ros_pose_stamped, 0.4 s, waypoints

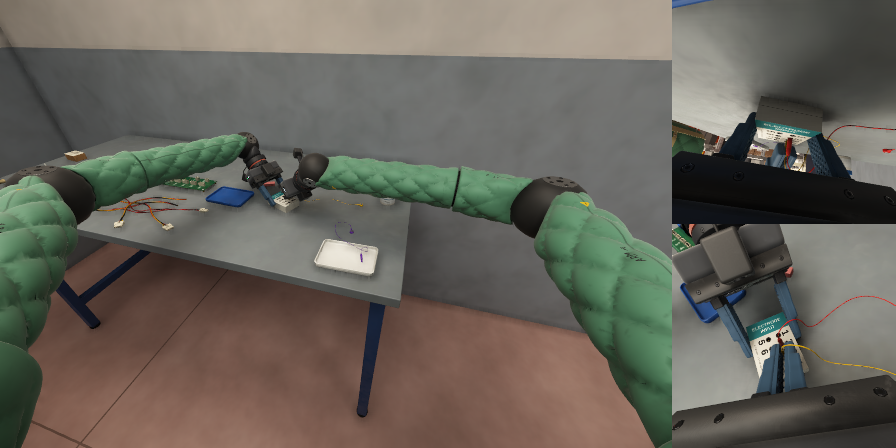R 885 267 45, 51 54 -67, 73 -68 0, 4. L 896 304 22, -37 -60 -71, 85 -53 1, 60. Camera 152 16 475, 80 11 -58, 13 -99 0
right_pose: {position: {x: 0.8849, y: 0.2672, z: 0.0451}, orientation: {x: -0.838, y: -0.365, z: -0.372, w: 0.162}}
right_gripper: {position: 0.0044}
left_pose: {position: {x: 0.8964, y: 0.3045, z: 0.0218}, orientation: {x: 0.808, y: 0.448, z: -0.333, w: 0.189}}
left_gripper: {position: 0.0595}

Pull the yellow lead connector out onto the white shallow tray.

right_pose: {position: {x: 0.8847, y: 0.2670, z: 0.0677}, orientation: {x: -0.838, y: -0.364, z: -0.373, w: 0.162}}
right_gripper: {position: 0.0000}
left_pose: {position: {x: 0.8954, y: 0.3038, z: 0.0174}, orientation: {x: 0.805, y: 0.451, z: -0.336, w: 0.188}}
left_gripper: {position: 0.0501}
